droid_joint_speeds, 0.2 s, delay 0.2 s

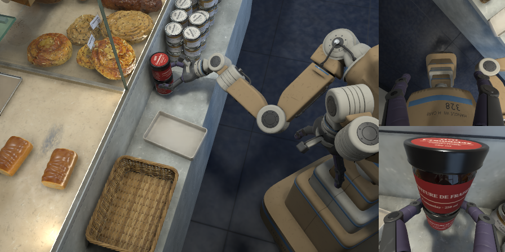R joints 57 -11 78 103 10 -58 23, 475 -652 77, 69 -56 -47, -63 -78 0, 63, tips 0 -41 145, 0 39 146. L joints 147 -18 -138 45 67 104 20, 347 -23 370, 0 0 -100, 0 -100 0, 126, tips 0 75 146, 0 -74 147. Torso joints 350. Camera 779 196 1205, -22 -47 -86, -88 48 -4

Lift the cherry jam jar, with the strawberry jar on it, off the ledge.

[0.00, 0.00, -0.01, 0.01, 0.01, -0.01, 0.00, 0.61, 0.000, 0.000, 0.000, 0.000, 0.000, 0.000, 0.43, -0.02, -0.43, 0.43, -0.67, -0.57, -0.92, 0.00, 0.000, 0.000, 0.000, 0.000, 0.000, 0.000, -0.003]
